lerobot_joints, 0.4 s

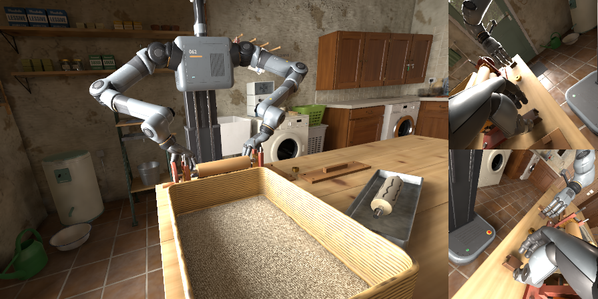R joints 5 62 -42 117 74 -56 -59, 366 -205 853, 2 -9 -100, -7 99 -9, 33, tips 17 22 124, 26 72 125, 6 72 125, -15 71 121. L joints 35 63 -79 117 74 -31 -37, 373 102 852, 0 -1 -100, 0 100 -1, 33, tips 16 -22 123, 26 -71 125, 6 -71 125, -15 -71 121. Torso joints 798. Base. Camera 1149 -296 1163, -91 31 -28, 34 94 -6
{"right_j1.pos": 4.9, "right_j2.pos": 61.6, "right_j3.pos": -41.8, "right_j4.pos": 117.2, "right_j5.pos": 74.4, "right_j6.pos": -55.8, "right_j7.pos": -59.5, "right_grip.pos": 35, "right_thumb_x.pos": 16.6, "right_thumb_y.pos": 22.1, "right_thumb_z.pos": 123.6, "right_index_x.pos": 25.8, "right_index_y.pos": 71.7, "right_index_z.pos": 125.1, "right_middle_x.pos": 5.6, "right_middle_y.pos": 71.9, "right_middle_z.pos": 125.0, "right_ring_x.pos": -14.8, "right_ring_y.pos": 71.5, "right_ring_z.pos": 121.2, "left_j1.pos": 35.5, "left_j2.pos": 62.8, "left_j3.pos": -79.1, "left_j4.pos": 116.9, "left_j5.pos": 73.8, "left_j6.pos": -31.4, "left_j7.pos": -37.4, "left_grip.pos": 34, "left_thumb_x.pos": 16.4, "left_thumb_y.pos": -21.9, "left_thumb_z.pos": 123.4, "left_index_x.pos": 25.7, "left_index_y.pos": -71.0, "left_index_z.pos": 124.7, "left_middle_x.pos": 5.6, "left_middle_y.pos": -71.3, "left_middle_z.pos": 124.9, "left_ring_x.pos": -14.8, "left_ring_y.pos": -71.4, "left_ring_z.pos": 121.0, "t1.pos": 797.8, "forward.pos": 0.0, "left.pos": 0.0, "turn_left.pos": 0.0}

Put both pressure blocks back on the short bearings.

{"right_j1.pos": 5.7, "right_j2.pos": 61.5, "right_j3.pos": -42.2, "right_j4.pos": 116.7, "right_j5.pos": 75.1, "right_j6.pos": -56.8, "right_j7.pos": -60.6, "right_grip.pos": 35, "right_thumb_x.pos": 16.6, "right_thumb_y.pos": 21.8, "right_thumb_z.pos": 123.7, "right_index_x.pos": 26.3, "right_index_y.pos": 71.7, "right_index_z.pos": 125.0, "right_middle_x.pos": 5.6, "right_middle_y.pos": 71.9, "right_middle_z.pos": 125.0, "right_ring_x.pos": -14.8, "right_ring_y.pos": 71.3, "right_ring_z.pos": 121.1, "left_j1.pos": 36.8, "left_j2.pos": 62.5, "left_j3.pos": -78.8, "left_j4.pos": 115.5, "left_j5.pos": 77.6, "left_j6.pos": -32.2, "left_j7.pos": -40.8, "left_grip.pos": 34, "left_thumb_x.pos": 16.5, "left_thumb_y.pos": -21.8, "left_thumb_z.pos": 123.4, "left_index_x.pos": 25.3, "left_index_y.pos": -70.5, "left_index_z.pos": 124.7, "left_middle_x.pos": 5.6, "left_middle_y.pos": -71.0, "left_middle_z.pos": 124.9, "left_ring_x.pos": -14.9, "left_ring_y.pos": -70.7, "left_ring_z.pos": 121.0, "t1.pos": 797.8, "forward.pos": 0.0, "left.pos": 0.0, "turn_left.pos": 0.0}
